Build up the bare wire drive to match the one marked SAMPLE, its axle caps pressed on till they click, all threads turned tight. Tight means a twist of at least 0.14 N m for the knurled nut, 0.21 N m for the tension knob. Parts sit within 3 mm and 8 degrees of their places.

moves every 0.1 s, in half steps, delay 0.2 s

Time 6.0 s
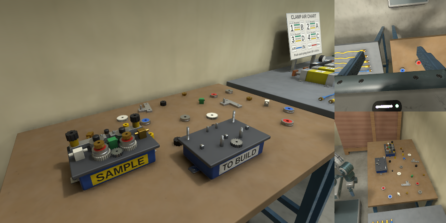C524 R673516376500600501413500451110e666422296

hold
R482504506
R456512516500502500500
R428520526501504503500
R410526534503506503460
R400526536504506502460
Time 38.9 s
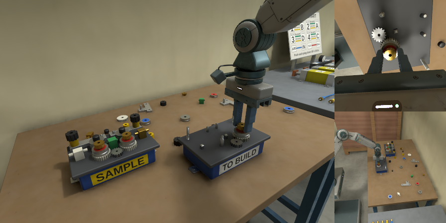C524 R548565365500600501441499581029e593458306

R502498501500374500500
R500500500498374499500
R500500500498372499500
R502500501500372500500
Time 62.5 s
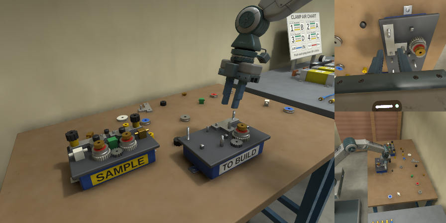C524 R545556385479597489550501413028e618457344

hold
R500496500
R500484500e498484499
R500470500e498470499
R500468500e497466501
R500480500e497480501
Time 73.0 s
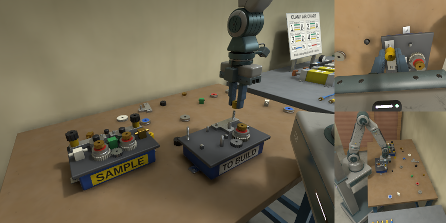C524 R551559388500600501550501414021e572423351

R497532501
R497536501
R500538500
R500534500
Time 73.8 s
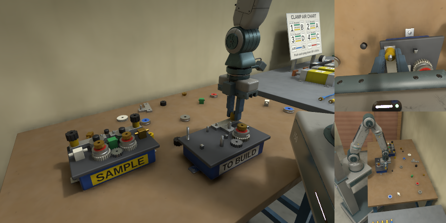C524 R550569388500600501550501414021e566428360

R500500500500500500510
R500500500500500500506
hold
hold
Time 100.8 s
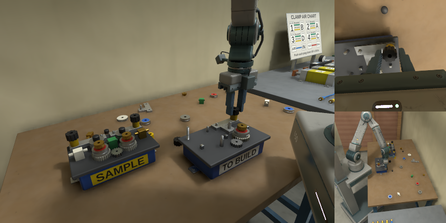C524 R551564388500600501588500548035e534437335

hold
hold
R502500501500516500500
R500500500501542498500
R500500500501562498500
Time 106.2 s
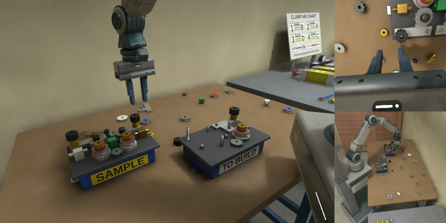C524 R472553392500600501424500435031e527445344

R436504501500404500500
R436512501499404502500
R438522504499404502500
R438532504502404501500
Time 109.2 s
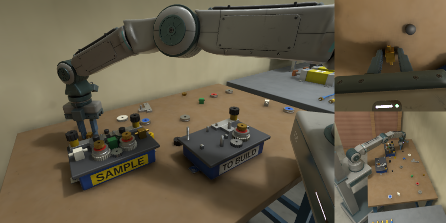C524 R428586394500600501600500492031e507503362

hold
hold
hold
hold
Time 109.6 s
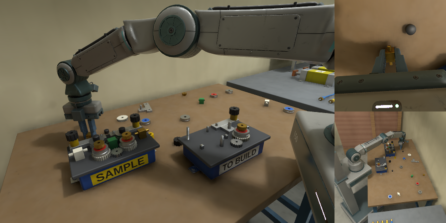C524 R428586394500600501600500493018e507503362

R500470500
R500436500
R500404500
R502392501
R500388500
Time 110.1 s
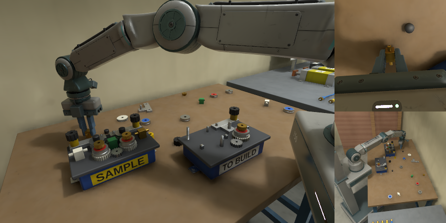C524 R428578394500600501600501492018e508496362

R500394500
R500420500
R500448500
R500476500
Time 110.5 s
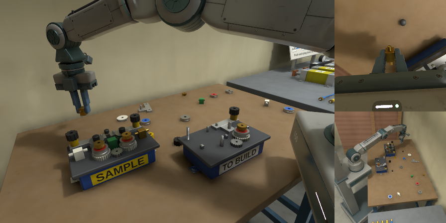C524 R428556394499600501600501492018e510487361

hold
hold
R500500500
B499500500
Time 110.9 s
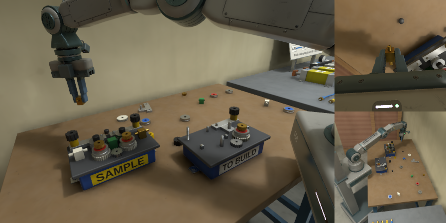C524 R428551394500600501600500492018e510486361

B491500500
B478500500
B468500500
B469500499
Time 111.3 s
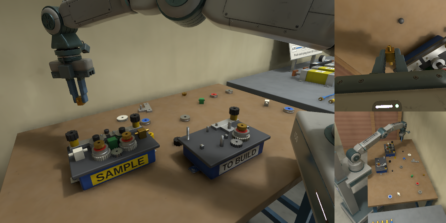C524 R429552393500600500600500492018e513486359

B482500499
hold
hold
hold
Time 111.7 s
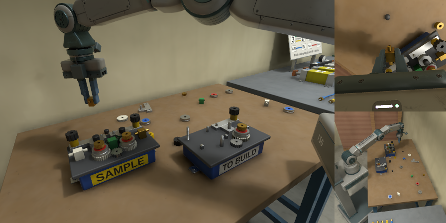C524 R440551389499600501600501492018e521486356

hold
hold
hold
R514478497500504500500
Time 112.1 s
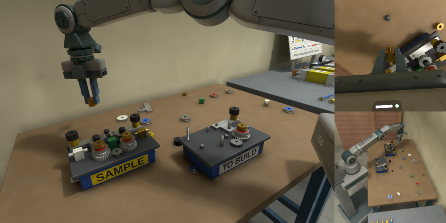C524 R439551390500600501600500492018e521486356

R532462496500508500500
R558466496500514500500
R578492494500518500500
R593508490500522500500
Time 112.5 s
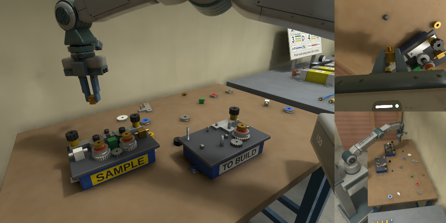C524 R443547389500600501599501489018e526473357

R605510488500524500500
R612512487498524499500
R614514487498526499500
R615514490499526497500
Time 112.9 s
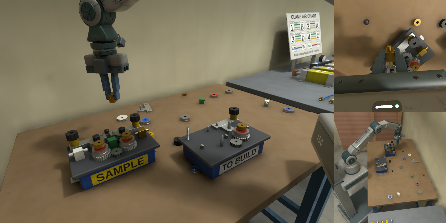C524 R462548387499600501596501473018e540452356

R614512487499526497500
R612512487499526497500
R612514487500526500500
R611514488500526500500
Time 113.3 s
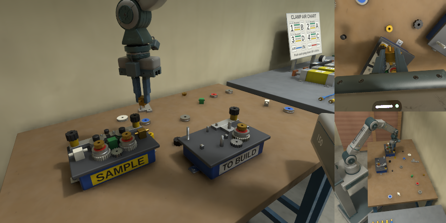C524 R485551384499600500590501456018e552440353

R611512488500526500500
R611512488499526497500
R611512488499526497500
R611514488498526499500
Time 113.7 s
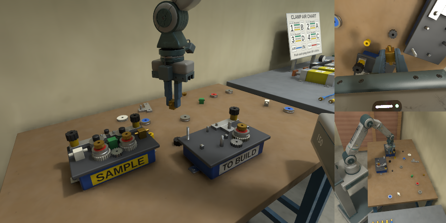C524 R508554381499600501580502440018e563431349

R611514488500526500500
R611514488501526498500
R611514488501526498500
R609518488500526500500
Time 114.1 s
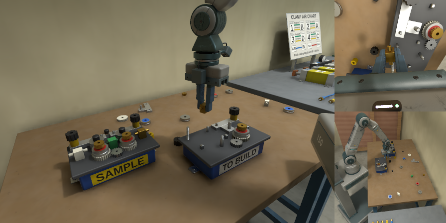C524 R531557379499600501568501426018e572426347

R605524488498526499500
R582528491498520499500
R547530496501512498500
R520524498
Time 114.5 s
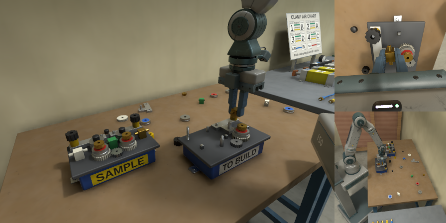C524 R552561376499600500553501415018e579424347

R505514498
hold
hold
hold
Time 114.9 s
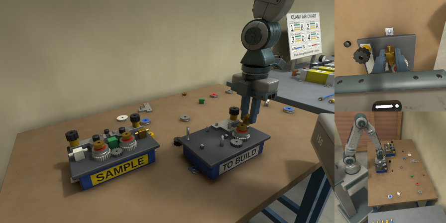C524 R556565375500600501550501414018e577425349

R500508500
R501518503497500501500
R501526503
R501526503
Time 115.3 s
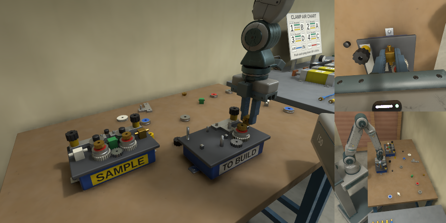C524 R557567375500600500550500414018e576426351

R500516500
hold
hold
hold
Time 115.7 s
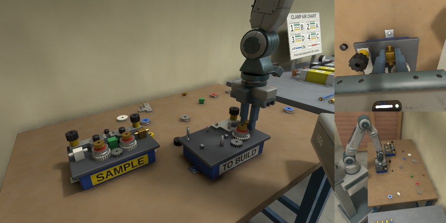C524 R557571376499600500550500414018e574428355

R500502500500500500510
R500502500500500500505
hold
hold
hold
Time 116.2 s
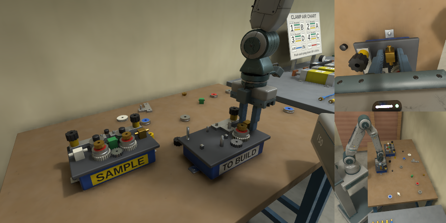C524 R557571376500600500550500414023e574428355

hold
R500468500
R495438502
R476422511502504501500
R451432523499510502500
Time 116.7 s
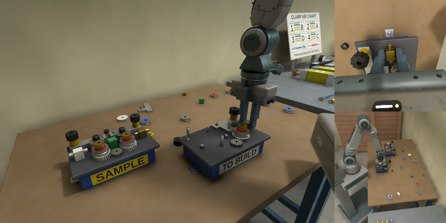C524 R556565376499600500550500414023e578425350

R424460537497516503500e486502492
R407492545496520505537e456520523
R398514550497522507500
R398522550497522507500
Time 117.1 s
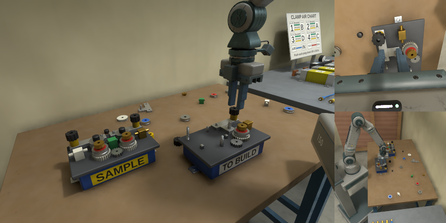C524 R543556383497600499542500409026e577424347

R399524549498520506500
R399526549500520506500
R398526550499520508500
R401524549499522508500
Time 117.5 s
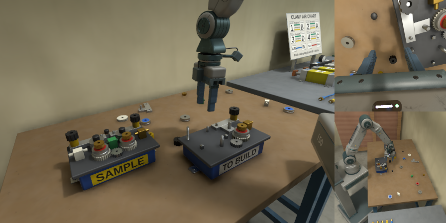C524 R522561393493600498528500404060e565433355

R398524550499522508500
R399524549500520506500
R400526551501520507500
R401526549501520507500
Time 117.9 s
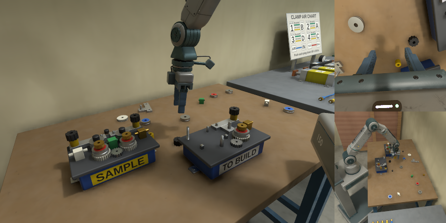C524 R502566403488599498513500401060e553444362

R399524549501522509500
R399524549501522509500
R400524551501520507500
R400526551501520507500
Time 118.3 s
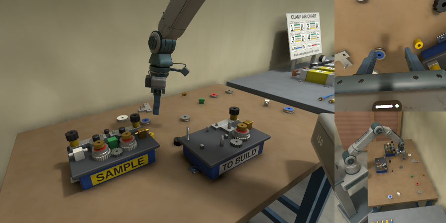C524 R481571414483599500498500400060e542458367

R398526550501520507500
R400524551501522507500
R406524547501520507500
R415524542501518507500
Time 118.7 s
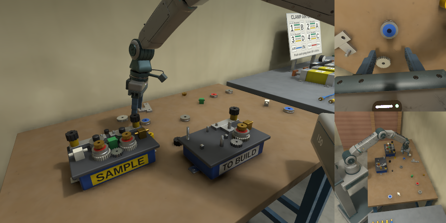C524 R461576424480598503484500401060e532478370

R438526533502512505500
R464530519503508503500
R485522509
hold
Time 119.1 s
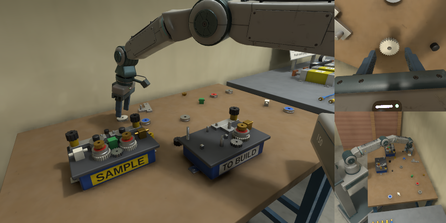C524 R448581430477597506475500403060e527501373

hold
R501500503
hold
hold
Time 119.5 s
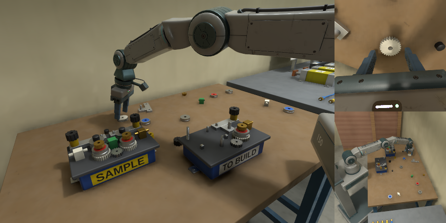C524 R448582431477597507475501403060e527503373

R501512498
R502524496
R500524496
R499512497
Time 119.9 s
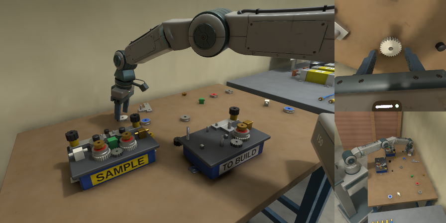C524 R448585431477597507475501403060e527505373

R498502499
hold
hold
R500500500499500502460
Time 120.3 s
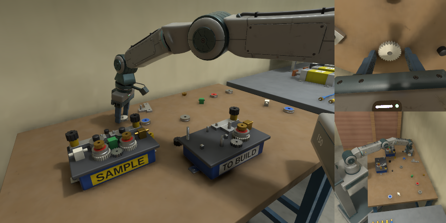C524 R447586430477597507475501403060e527506373

R500500500499500502460
R500500500500500500460
R500500500500500500490
R500498500500500500490
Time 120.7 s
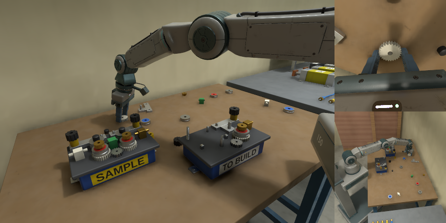C524 R447586431476597506475500403046e527505373

R502498501500500500490
hold
hold
hold
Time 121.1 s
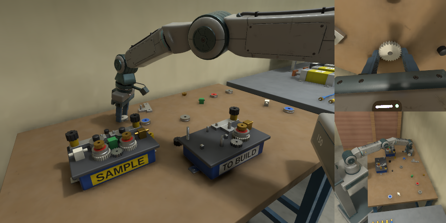C524 R448586431476597506475500403046e527505373

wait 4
R506472496500498500500
R515448489500496500500
R534440471500488500500
R555460452500480500500e519370475
R570468438500476500500e531368474
